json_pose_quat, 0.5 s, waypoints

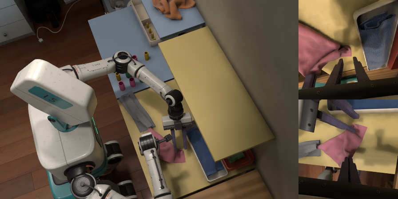R 335 -124 96, 7 15 -99, -10 -98 -16, 2. L 465 -129 68, -12 -56 -82, 98 -21 0, 34. Base. Camera 267 -600 1515, 9 46 -88, 93 -35 -9
{"right": {"position": [0.335, -0.124, 0.096], "rotation": [0.078, -0.995, 0.051, -0.030], "gripper": 0.002}, "left": {"position": [0.465, -0.129, 0.068], "rotation": [0.187, 0.743, 0.598, -0.235], "gripper": 0.034}, "base": [0.000, 0.000, 0.000]}

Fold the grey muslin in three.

{"right": {"position": [0.334, -0.125, 0.086], "rotation": [0.078, -0.995, 0.050, -0.031], "gripper": 0.000}, "left": {"position": [0.462, -0.165, 0.046], "rotation": [0.133, 0.816, 0.524, -0.202]}}
